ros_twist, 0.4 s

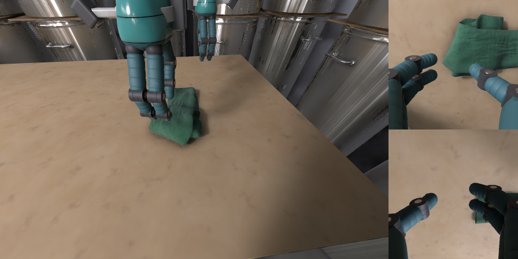R 510 -399 892, -1 0 -100, -85 53 1, 40, tips 0 -29 145, 12 28 146, -12 28 147. L 355 -154 899, 0 -1 -100, 65 -76 1, 40, tips 0 29 145, 12 -28 146, -12 -28 147. Base. Head -42 45. Camera 169 -54 1035, 53 -47 -71, -67 -74 0

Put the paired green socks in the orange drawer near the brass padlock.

right_twist: {linear: {x: 0.000, y: 0.000, z: 0.000}, angular: {x: 0.00, y: 0.00, z: 0.00}}
right_gripper: {position: 0.039}
right_thumb: {thumb_x: 0.000, thumb_y: 0.000, thumb_z: 0.000}
right_index: {index_x: 0.000, index_y: 0.000, index_z: 0.000}
right_middle: {middle_x: 0.000, middle_y: 0.000, middle_z: 0.000}
left_twist: {linear: {x: 0.030, y: -0.036, z: 0.010}, angular: {x: 0.00, y: 0.00, z: 0.00}}
left_gripper: {position: 0.040}
left_thumb: {thumb_x: 0.000, thumb_y: 0.000, thumb_z: 0.000}
left_index: {index_x: 0.000, index_y: 0.000, index_z: 0.000}
left_middle: {middle_x: 0.000, middle_y: 0.000, middle_z: 0.000}
cmd_vel: {linear: {x: 0.000, y: 0.000}, angular: {z: 0.000}}
head: {pan: 0.00, tilt: 0.00}
